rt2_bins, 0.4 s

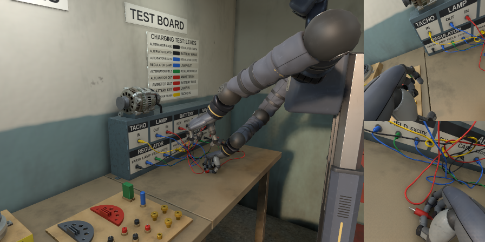R 448 55 -4, 16 27 -95, 87 -50 0, 0, tips 19 36 105, 19 57 107, 7 43 66, -9 40 59, -21 39 53. L 398 332 238, 0 -21 -98, -100 -1 0, 42, tips 15 -8 118, 15 -85 118, 6 -44 75, -10 -40 66, -21 -39 59. Base. Camera 145 1113 496, 38 -90 -21, -92 -39 0

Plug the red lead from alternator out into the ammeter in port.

0 128 128 136 128 128 128 255 128 128 128 128 128 128 128 128 127 128 129 127 128 129 127 128 128 128 128 128 128 146 128 128 128 128 128 128 128 128 128 128 128 128 128 128 128 128 128 128
